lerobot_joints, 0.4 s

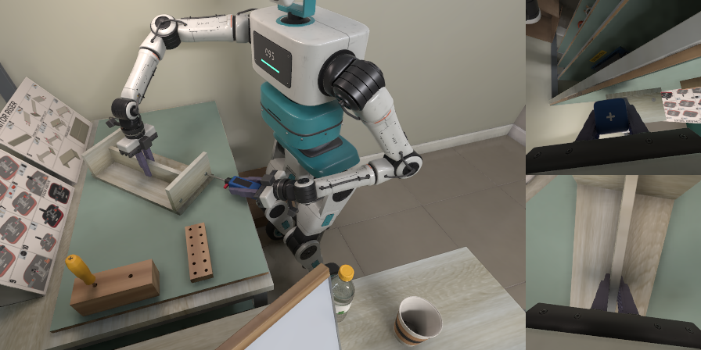R joints 94 27 -123 74 -77 61 98, 542 -207 809, 0 0 -100, -83 -55 0, 16. L joints -37 14 -10 124 71 -43 106, 301 31 813, 51 -79 -34, 84 55 -1, 42. Torso joints 377. Base. Camera 540 703 1534, -33 -65 -69, -88 48 -4
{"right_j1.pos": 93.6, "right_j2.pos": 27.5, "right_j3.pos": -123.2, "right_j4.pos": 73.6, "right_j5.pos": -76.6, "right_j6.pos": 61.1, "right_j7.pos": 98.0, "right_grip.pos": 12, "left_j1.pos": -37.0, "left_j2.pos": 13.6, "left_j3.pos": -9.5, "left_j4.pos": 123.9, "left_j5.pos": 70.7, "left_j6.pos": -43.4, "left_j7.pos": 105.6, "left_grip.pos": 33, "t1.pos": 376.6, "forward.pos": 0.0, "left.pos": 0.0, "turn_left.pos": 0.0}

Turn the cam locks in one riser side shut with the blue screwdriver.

{"right_j1.pos": 93.2, "right_j2.pos": 27.5, "right_j3.pos": -123.5, "right_j4.pos": 74.3, "right_j5.pos": -77.0, "right_j6.pos": 60.1, "right_j7.pos": 98.8, "right_grip.pos": 0, "left_j1.pos": -42.6, "left_j2.pos": 17.5, "left_j3.pos": -5.3, "left_j4.pos": 125.6, "left_j5.pos": 78.8, "left_j6.pos": -42.1, "left_j7.pos": 99.2, "left_grip.pos": 25, "t1.pos": 376.3, "forward.pos": 0.0, "left.pos": 0.0, "turn_left.pos": 0.0}
